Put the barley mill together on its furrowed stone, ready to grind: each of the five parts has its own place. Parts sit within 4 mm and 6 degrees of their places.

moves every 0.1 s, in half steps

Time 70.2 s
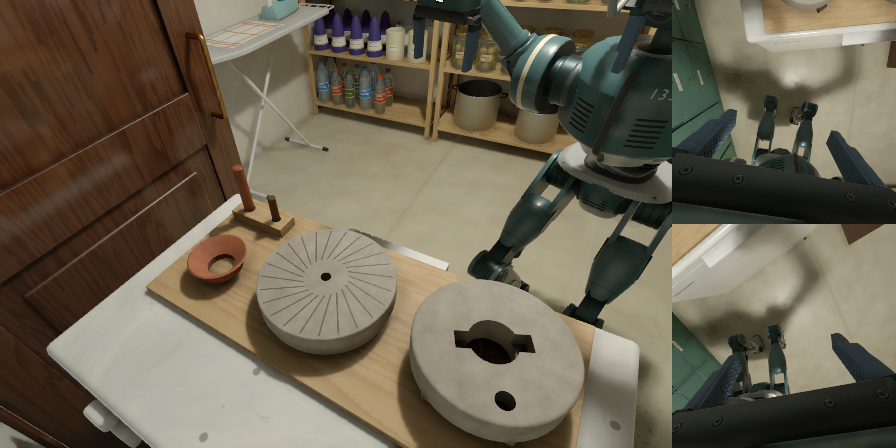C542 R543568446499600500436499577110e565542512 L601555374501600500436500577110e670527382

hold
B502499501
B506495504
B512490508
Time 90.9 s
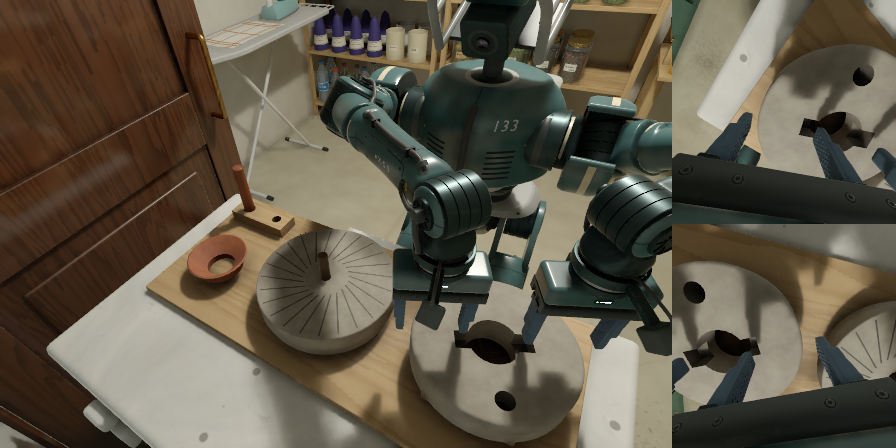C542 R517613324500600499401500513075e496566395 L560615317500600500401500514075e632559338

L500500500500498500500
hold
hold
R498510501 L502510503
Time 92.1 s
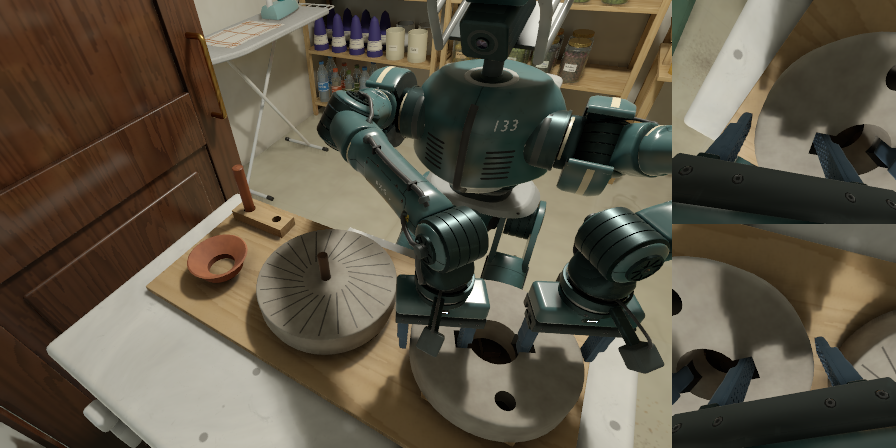C542 R518625322500600498401500515073e494570394 L561626318500600500401500514075e634563336

R500502500500500500460 L500502500500500500460
R500502500500500500460 L500502500500500500460
R500502500500500500490 L500502500500500500490
R500502500500500500490 L500502500500500500490
R500502500500500500490 L500502500500500500490
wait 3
R500488500 L500488500
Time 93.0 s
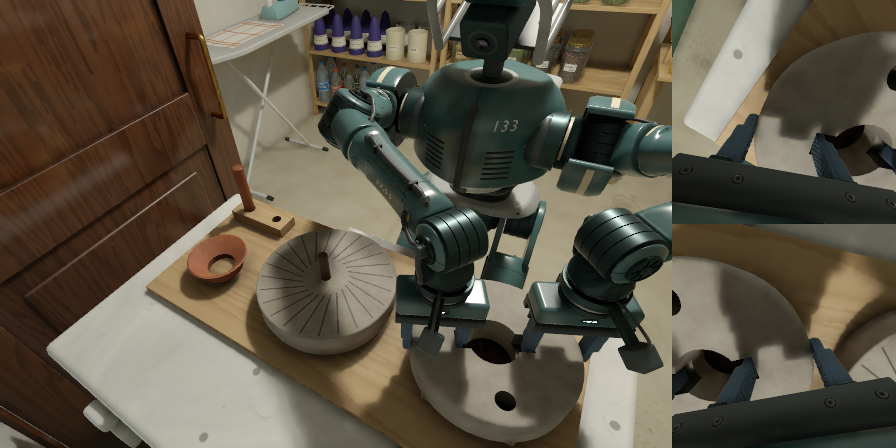C542 R518625322500600498401500515062e494570394 L561627318500600500401500514061e634563336

R500472500 L500472500
R497444502 L497444502e493474510
R489414508500502500500 L488414507500502500500
R468402527497508500500 L467402520497506500500
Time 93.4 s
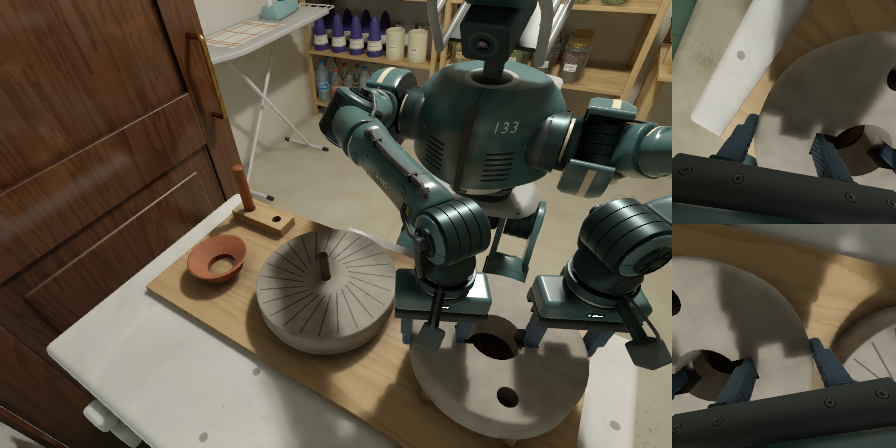C542 R517618322500600500401500515062e495567395 L561620318501600502401501514061e633560337

R450400543498512501500 L447400530497510500500
R433418554498516501500e442450552 L429418536498514501500
R426434561498518501500e435452560 L423436541498516501500e430466511
R424452565498518501500e431460565 L418454545498518501500e424474510
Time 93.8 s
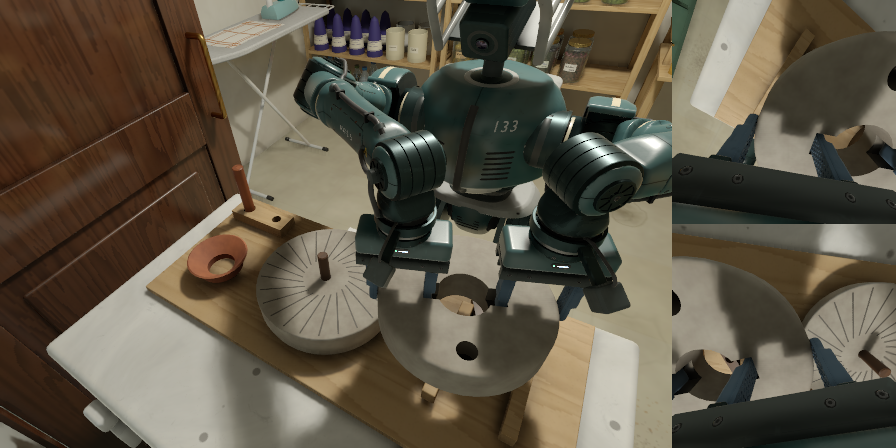C542 R505604332500600499403501524062e483558404 L548606324501600501403501523061e620553339

R421456565498520501500e435466567 L416456544498518501500e423476511
R423462567501520502500e440476566 L417462546498518501500e421480515
R423466567501520502500e444482568 L415468547498518501500e418484517
R421474568500518503500e447486568 L414476548498518501500e417492520
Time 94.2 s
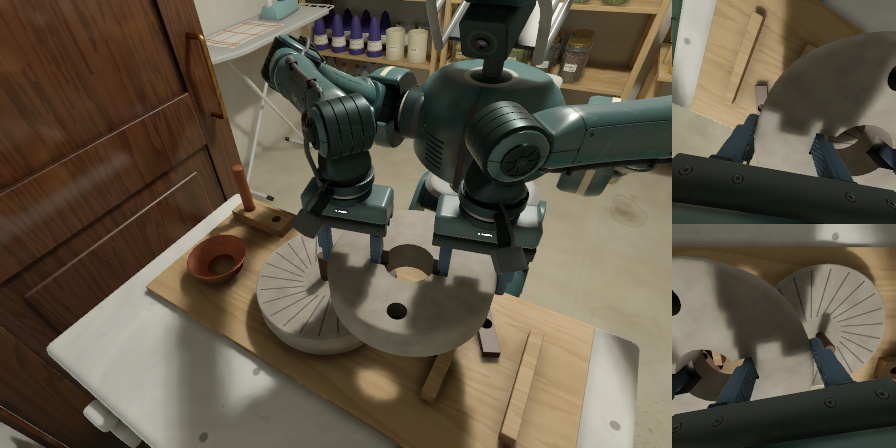C542 R489599346500600499407501536062e469553418 L530601332501600501406501534061e604550341

R420480566498518501500e451490570 L414482548498518501500e416496521
R423484567501518502500e455496570 L414486548498518501500e414500525
R423484564501520502500e458500567 L412486547498518501500e415504530
R427484563500520503500e463502566 L415488547498518501500e415510534
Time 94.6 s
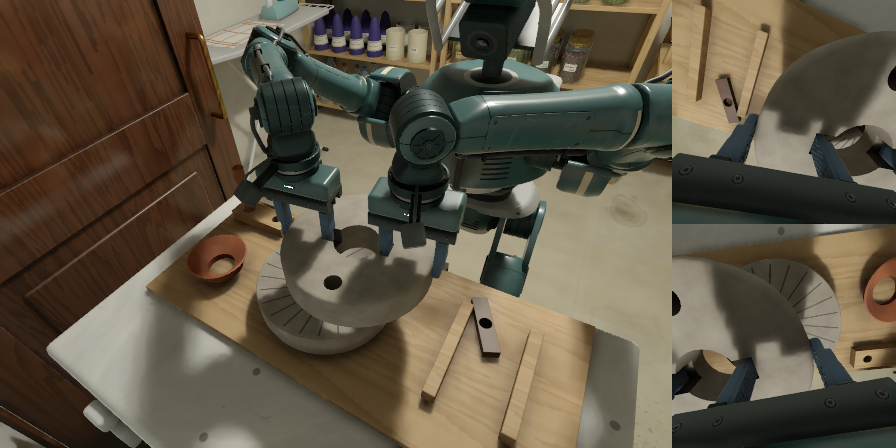C542 R474599357500600499411501545062e459553433 L513601339501600501410501543061e586551345

R434490558498518501500e468504560 L423492544498516501500e424514535
R453508544498514501500e476510544 L445510534498512501500e443514524
R474526525e481512525 L469528521498508501500e467514510
R492540509500506500500e487514510 L489542508e486516495
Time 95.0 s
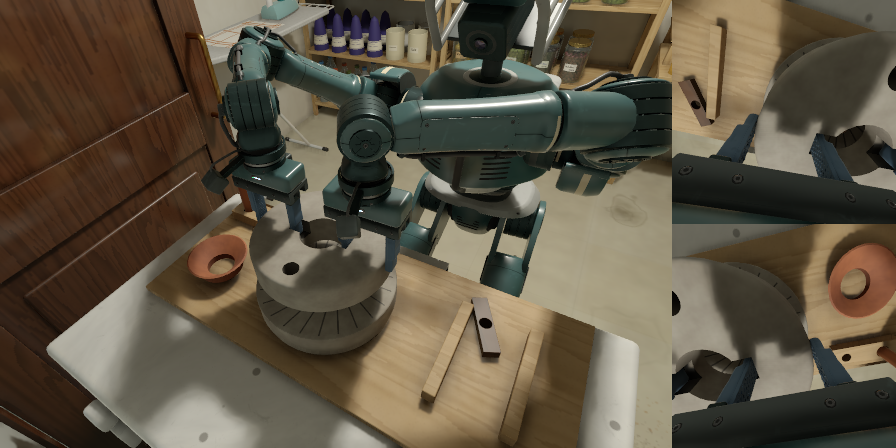C542 R461603368500600498415501552062e452556443 L499604347501600500414501551061e573554350

R503540500e492514499 L500542503e497516490
R506532498e494512495 L504534502e501512492
R507520500e496508495 L505520504e501506494
R504502499e500500497 L505502504e499502498
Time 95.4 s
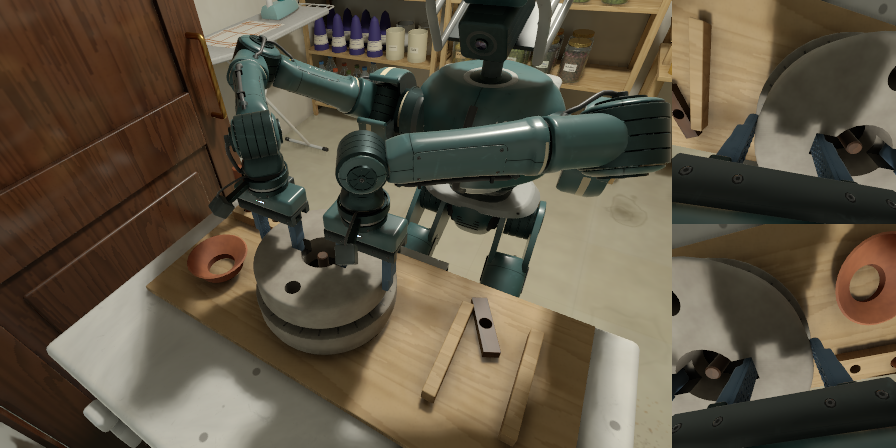C542 R460614369500600499415501553062e450560443 L498615347501600501415501552061e573558347

Re505496496 L505490504e500496500
L504484502e501496502
Le501494502
hold
hold
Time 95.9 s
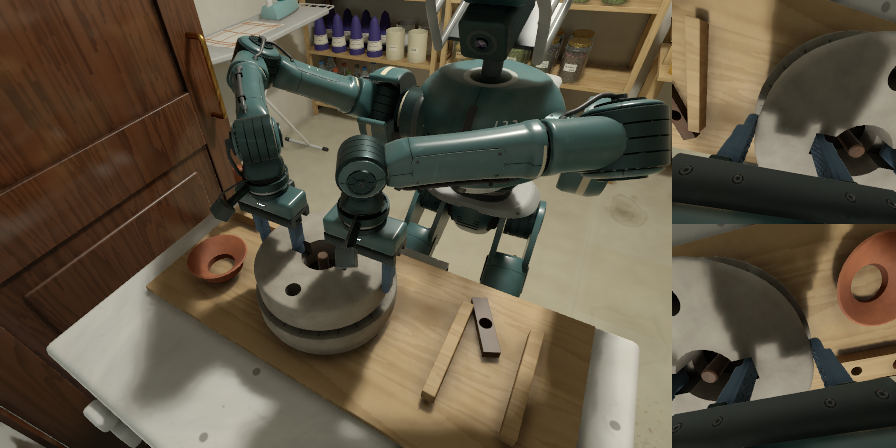C542 R460615369500600499415501553062e450560443 L498617347501600501415501552061e573558347

R506486498 L506488501
R508490497 L507492500
R508492497 L507494500
R506492498 L506494501
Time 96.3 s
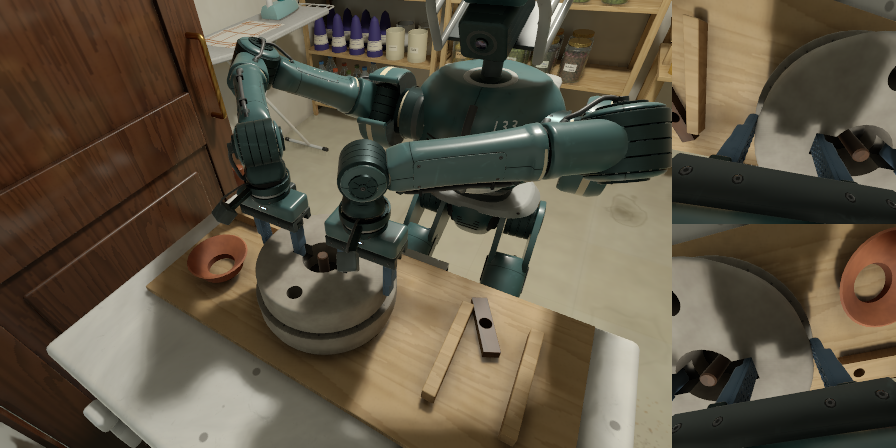C542 R461617368500600499415500553062e450560443 L498618347501600501415500552061e573559347

R504492499 L504492502
R504492499 L504492502
R504494499 L504496502498502501500
R504496499 L504498502
R504498499 L504500502
hold
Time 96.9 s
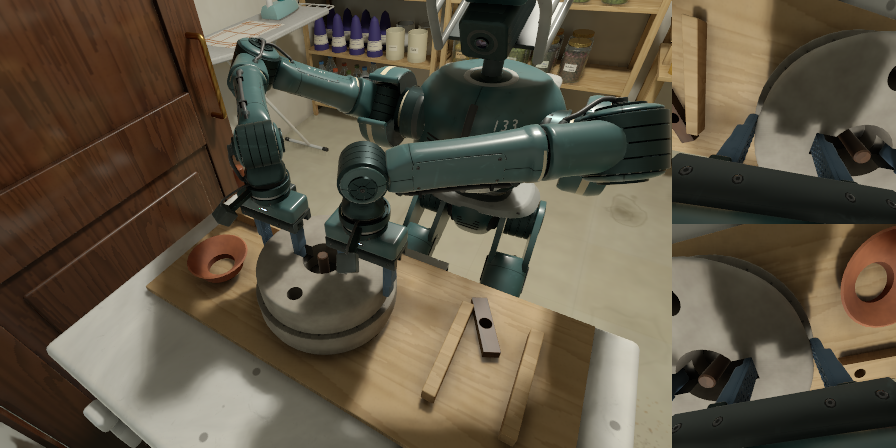C542 R461617368500600499416501553062e449561443 L498619347501600501415501552061e572559346

hold
R504508499498502501513 L504512502498502501514
L504510502
R504506499
